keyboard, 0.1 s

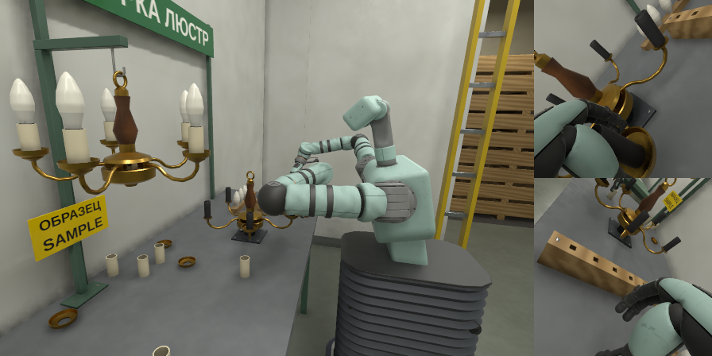R 162 378 1419, 0 100 0, -71 0 -71, 46, tips 13 10 105, 20 68 105, 5 68 106. L 104 379 978, -2 100 1, 93 2 -37, 72, tips 13 3 104, 20 -81 106, 6 -81 105. Base. Camera 498, 0 24 97, 100 -2 0

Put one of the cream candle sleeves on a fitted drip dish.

L> r3
